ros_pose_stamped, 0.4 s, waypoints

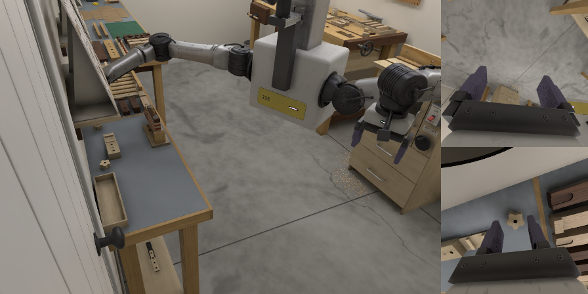R 506 -639 56, 19 -12 -98, -54 -84 0, 46. L 322 410 316, 0 0 -100, 0 -100 0, 94. Base. Camera 1080 531 784, -62 -52 -59, -65 76 2
right_pose: {position: {x: 0.5064, y: -0.6386, z: 0.0564}, orientation: {x: 0.953, y: -0.282, z: 0.107, w: 0.031}}
right_gripper: {position: 0.0463}
left_pose: {position: {x: 0.3222, y: 0.4100, z: 0.3161}, orientation: {x: 1.000, y: 0.001, z: 0.000, w: 0.000}}
left_gripper: {position: 0.0940}
base: {forward: 0.0000, left: 0.0000, turn_left: 0.000}

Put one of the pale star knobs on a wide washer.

right_pose: {position: {x: 0.5062, y: -0.6402, z: 0.0777}, orientation: {x: 0.879, y: -0.477, z: 0.016, w: 0.008}}
right_gripper: {position: 0.0469}
left_pose: {position: {x: 0.3223, y: 0.4102, z: 0.3162}, orientation: {x: 1.000, y: 0.001, z: 0.000, w: 0.000}}
base: {forward: 0.0001, left: 0.0000, turn_left: 0.000}
